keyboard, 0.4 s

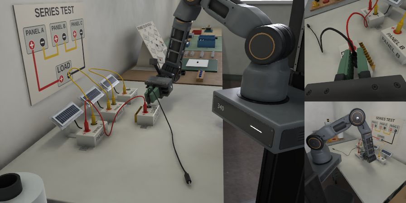R -11 349 954, -46 28 -84, -88 0 48, 11. Base. Camera 427, 0 36 93, 100 1 0

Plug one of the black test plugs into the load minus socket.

> a1 f10 x11
